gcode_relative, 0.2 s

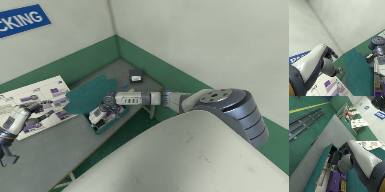R 459 63 871, 14 17 -98, -10 98 15, 30, tips 15 15 125, 15 75 125, 6 45 63, -10 43 56, -22 42 51. L 539 183 1102, 41 -71 -58, -29 50 -81, 22, tips 15 -21 124, 15 -73 125, 7 -44 74, -10 -40 66, -21 -39 59. Base. Camera 107 -42 1518, 45 -33 -83, -60 -80 0

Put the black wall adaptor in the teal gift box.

T1 G91 G1 X0.5 Y1.1 Z-13.5 A-1.2 B0.8 C-0.9 S15.0
T2 G91 G1 X0.0 Y0.0 Z0.0 A0.0 B0.0 C0.0 S22.8
